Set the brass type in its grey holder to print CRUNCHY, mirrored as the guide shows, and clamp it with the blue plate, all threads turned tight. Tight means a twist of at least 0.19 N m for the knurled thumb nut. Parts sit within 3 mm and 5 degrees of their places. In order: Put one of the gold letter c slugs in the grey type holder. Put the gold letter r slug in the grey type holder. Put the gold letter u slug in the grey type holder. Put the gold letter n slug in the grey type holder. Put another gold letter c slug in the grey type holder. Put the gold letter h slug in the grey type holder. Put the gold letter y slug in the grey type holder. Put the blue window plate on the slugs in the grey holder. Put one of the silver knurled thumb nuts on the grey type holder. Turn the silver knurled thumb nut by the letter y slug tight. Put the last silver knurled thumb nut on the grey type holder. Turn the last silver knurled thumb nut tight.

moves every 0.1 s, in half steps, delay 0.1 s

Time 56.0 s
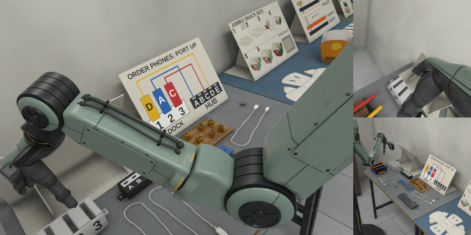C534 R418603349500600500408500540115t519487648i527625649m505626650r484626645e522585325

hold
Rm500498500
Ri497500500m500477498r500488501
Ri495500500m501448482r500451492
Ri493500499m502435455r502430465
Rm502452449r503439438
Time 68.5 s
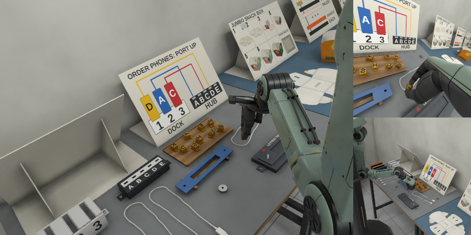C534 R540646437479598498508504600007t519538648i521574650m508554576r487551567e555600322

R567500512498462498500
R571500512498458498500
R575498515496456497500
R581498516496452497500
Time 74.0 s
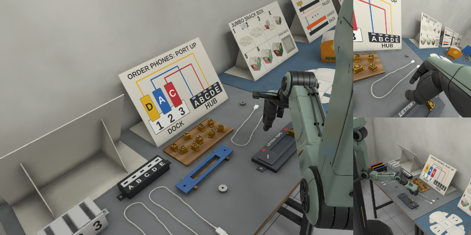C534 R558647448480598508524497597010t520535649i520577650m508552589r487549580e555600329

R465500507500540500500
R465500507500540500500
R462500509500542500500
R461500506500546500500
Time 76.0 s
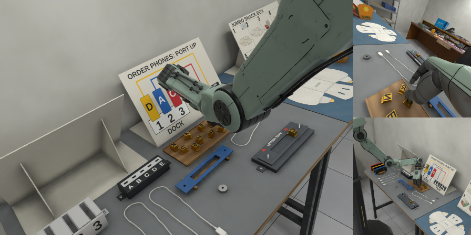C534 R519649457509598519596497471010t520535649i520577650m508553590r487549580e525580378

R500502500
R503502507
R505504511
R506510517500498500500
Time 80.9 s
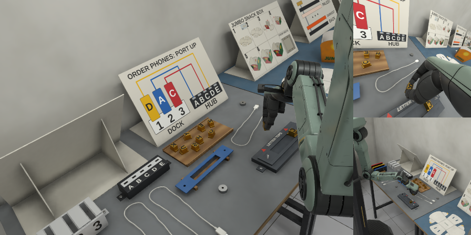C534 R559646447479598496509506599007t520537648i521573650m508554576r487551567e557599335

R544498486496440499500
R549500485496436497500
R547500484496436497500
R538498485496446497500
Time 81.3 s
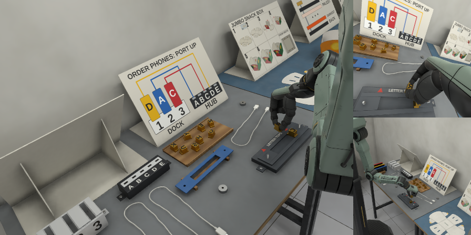C534 R569646443485598485460507591007t520537648i521573650m508554576r487551567e563597346

R528500490496462497500
R513506494496480499500
R504506499498492500500
hold
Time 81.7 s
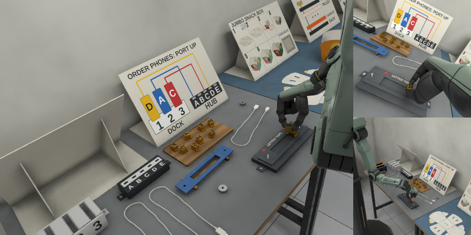C534 R576646440491598480435509575007t520537648i521573650m508554576r487551567e568594355

R500500500
hold
hold
R502506500498500500500
R502512500
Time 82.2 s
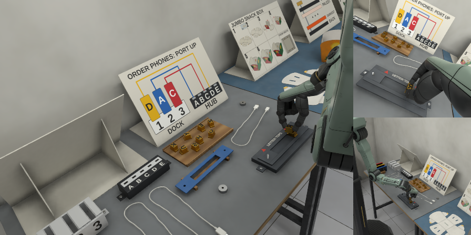C534 R576647440491598480434510574007t520537648i521573650m508554576r487551567e568594355

R502516502
R502518502
R500516500
R500514500
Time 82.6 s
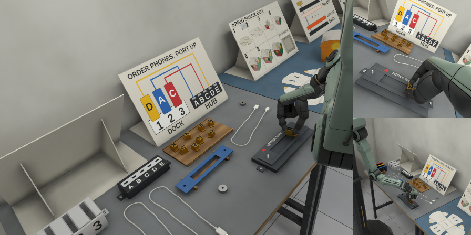C534 R576650441491597479434510574007t520537648i521573650m508554576r487551567e569594356

hold
R500504500
R498502502
hold
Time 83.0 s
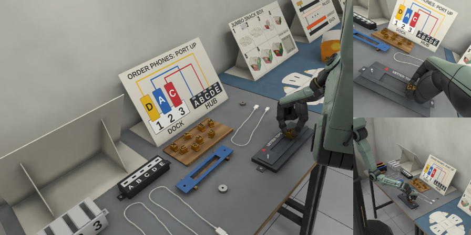C534 R577652441492597479434510574007t520537648i521573650m508554576r487551567e569594356

R500500500505500505500
R505502497511500510500
R507504495513500510500
R505504497513500510500t502511497
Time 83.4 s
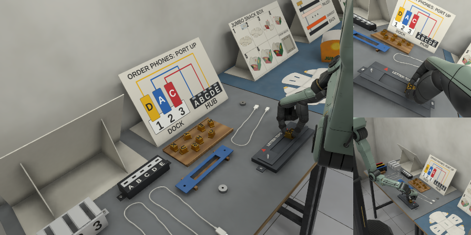C534 R577653441488598483434505575007t520537648i521573650m508554576r487551567e569594354

R504504499509500507500
R504504499503500505500
hold
hold
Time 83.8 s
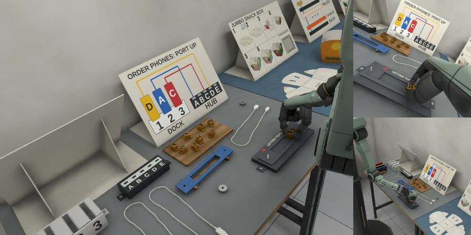C534 R577654441483598489434497575007t520537648i521573650m508554576r487551567e570595353

hold
Rt501505499i501495499
R498500500t501500500i500499500
Rt500499500i500501500
R500496498
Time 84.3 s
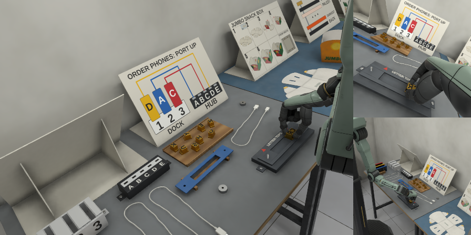C534 R577654441482598489434496575009t520536649i521574651m508554576r487551567e570595353

R500486498t500499500i500501500
R498476500500502500500i500501500
R490472499500506500500
R478476497500512500500i500502500m500498504r500498505
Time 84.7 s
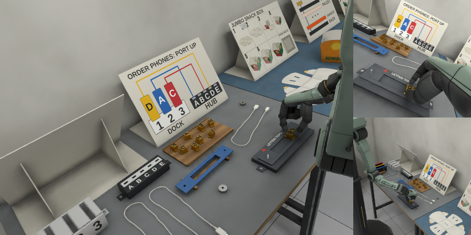C534 R577650440482598489434496575010t520535649i521576650m508554576r487551567e569595352

R450486495500526500500m500497505r500497507
R423496491500542500500t499500500m500499509r500498509
R411500489500548500500r500499507
R411500489500548500500m500500505r500500505
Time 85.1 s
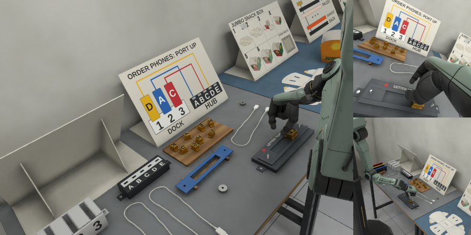C534 R567648440481598492450497586010t520535649i521577651m509551581r487548574e562598342

R417502490502546500500m499500503r500500503
R424502491502542502500m499500503
R434500493502538502500r500500501
R436500493502534500500m500501502
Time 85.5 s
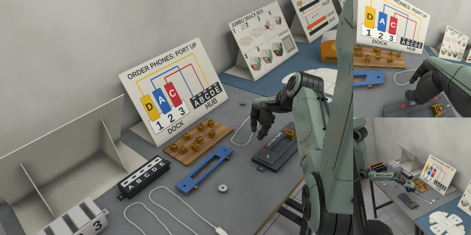C534 R547648438479598500486497599010t519535649i521578651m508552588r487548579e555600325

R436500493502532500500
R438500493500532500500
R442500494500532500500m500500501
R442500496502532502500
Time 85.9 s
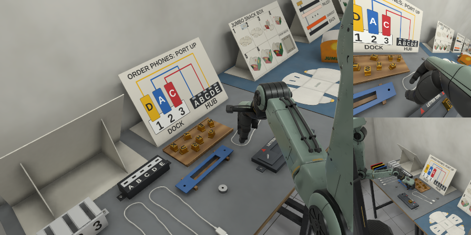C534 R533648436481598505511497599011t519535649i521578651m508553589r487548580e555599318

R442500494502532502500
R440500493500532500500
R436500495500534500500
R434500495500536502500
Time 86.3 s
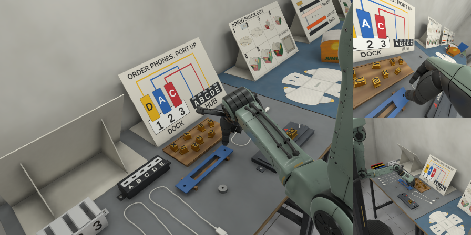C534 R521648435482598511535496594011t519535649i521578651m508552590r487548580e557599319

R434502493500536502500
R426500493500540500500
R414500494498546500500
R408500493498548502500
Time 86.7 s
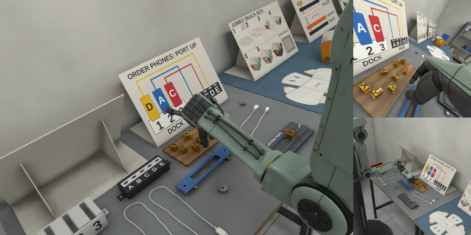C534 R508648434485598516558496582011t519535649i521578651m508552590r487548580e553600328

R414500494498544502500
R432502494498536500500
R460506496498522500500
R484510498498510502500
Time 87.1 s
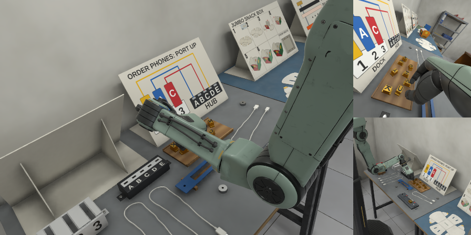C534 R490648432491598520581495558011t519535649i521578651m508552590r487548580e537597342

hold
hold
R495502509
R490506517
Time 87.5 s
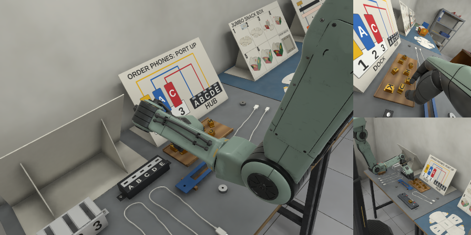C534 R488649432491598520584497555011t519535649i521578651m508552590r487548580e534596344

R487512522500498500500
R487518522
R491520517
R497520506
